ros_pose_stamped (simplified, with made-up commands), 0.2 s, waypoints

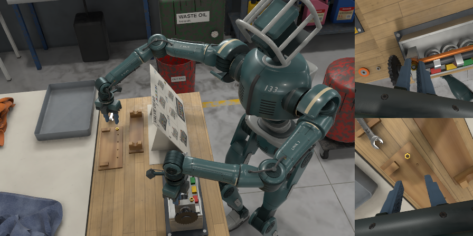R 487 -540 109, -1 0 -100, -52 86 0, 41. L 559 48 183, -1 -2 -100, -89 -45 2, 12. Base. Camera 968 645 1257, -43 -59 -68, -78 63 -5
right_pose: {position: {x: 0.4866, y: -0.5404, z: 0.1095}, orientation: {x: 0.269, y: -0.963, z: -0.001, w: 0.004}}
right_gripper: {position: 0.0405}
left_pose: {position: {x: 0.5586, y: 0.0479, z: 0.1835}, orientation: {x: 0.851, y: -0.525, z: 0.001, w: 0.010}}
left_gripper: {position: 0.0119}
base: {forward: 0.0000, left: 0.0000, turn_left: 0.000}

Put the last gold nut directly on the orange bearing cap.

right_pose: {position: {x: 0.4712, y: -0.5552, z: 0.0725}, orientation: {x: 0.206, y: -0.979, z: -0.001, w: 0.004}}
left_pose: {position: {x: 0.5597, y: 0.0501, z: 0.1835}, orientation: {x: 0.849, y: -0.529, z: 0.000, w: 0.010}}
left_gripper: {position: 0.0000}
base: {forward: 0.0001, left: 0.0000, turn_left: 0.000}
